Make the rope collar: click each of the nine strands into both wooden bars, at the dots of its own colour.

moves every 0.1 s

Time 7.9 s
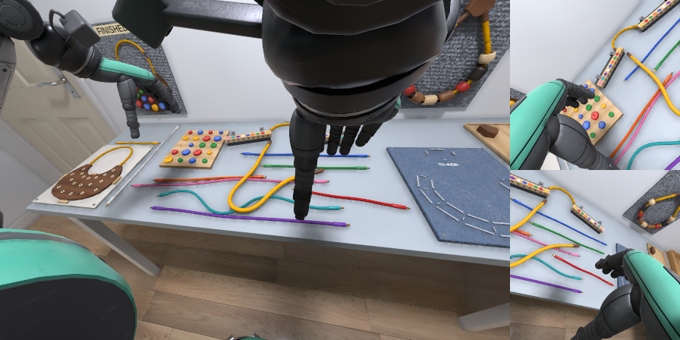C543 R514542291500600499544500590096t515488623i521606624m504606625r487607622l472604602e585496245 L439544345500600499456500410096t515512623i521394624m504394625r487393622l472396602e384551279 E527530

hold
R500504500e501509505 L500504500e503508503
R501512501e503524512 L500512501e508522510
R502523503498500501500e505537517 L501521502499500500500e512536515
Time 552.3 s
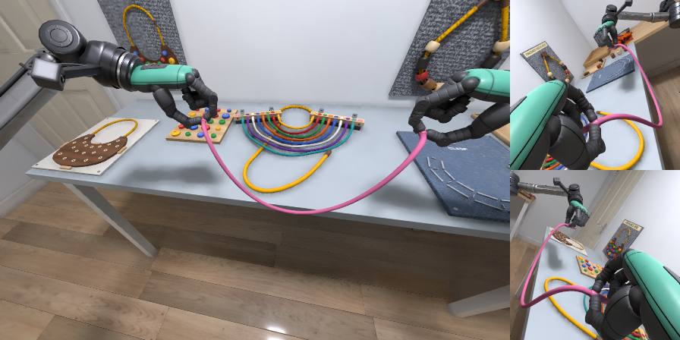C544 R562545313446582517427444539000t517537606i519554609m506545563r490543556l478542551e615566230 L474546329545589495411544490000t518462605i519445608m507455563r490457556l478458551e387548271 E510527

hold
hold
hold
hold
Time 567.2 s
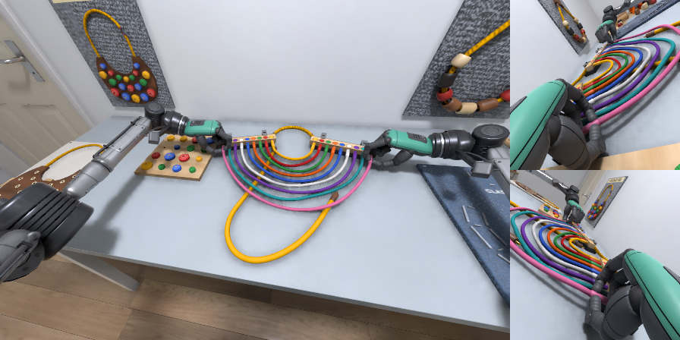C544 R574591347446582518427443539000t517537606i519554609m506545563r490543556l478542551e598572253 L471592365545589495411544490000t518462606i519445608m507455563r490457556l478458551e412561288 E510527

L499500502
hold
R501499502
hold
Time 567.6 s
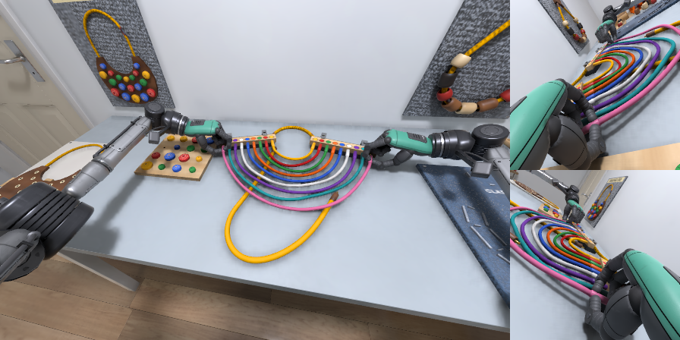C544 R574591347446582518427443539000t517537606i519554609m506545563r490543556l478542551e598572253 L471592365545589495411544490000t518462606i519445608m507455563r490457556l478458551e412561288 E510527

hold
hold
R503500503501499499500 L497500503500501500500
R505500503 L496500504501502500500
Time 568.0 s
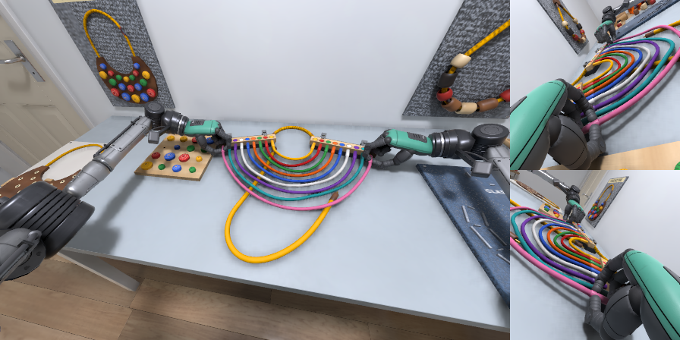C544 R574591348446582518427444538000t517537606i519554609m506545563r490543556l478542551e598571254 L471592365545589494411544492000t518462606i519445608m507455563r490457556l478458551e412561288 E510527

R505500504502499499500 L496500506502501500500
R505500506503501498500 L496501507503499500500
R504500507504503497500 L497500508505498501500
R504500506505504497500 L497500507506497501500
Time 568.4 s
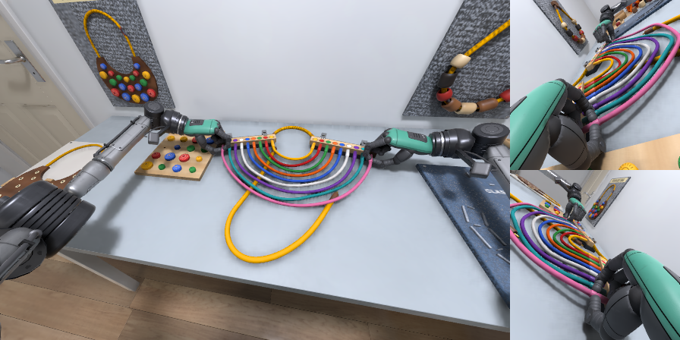C544 R575591349449583522425444536000t517537606i519554609m506545563r490543556l478542551e598571254 L470593367544590499410544494000t518462606i519444608m507455563r490457556l478458551e413561289 E510527

R504499505505504498500 L497500506506496501500
R505499505504504499500 L497500506505496500500t503476483i505524481
hold
hold
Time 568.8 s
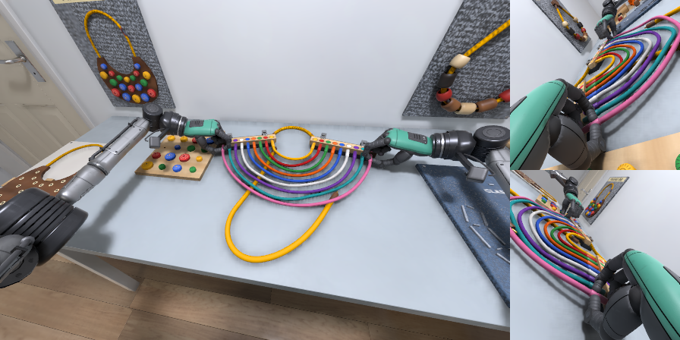C544 R575591349451583527426444536000t518537606i519554609m506545563r490543556l478542551e599573252 L470593367544590505410544494000t519461606i519444609m507455563r490457556l478458551e410563287 E510527

hold
R503499502t503522486i505478483l500500499 L498499503500500500500t502479486i504522484m500500499r500500499l500500499
R501499500500500500500t502518489i504482487m500500499r500501499 L499499500t501483490i503518488m500499499
R500500499t502514493i503486491l500501499 L499498498t501488493i503514491m500499498
R500500499t501511494i502488492 L499498498t501490494i502512493r500499499
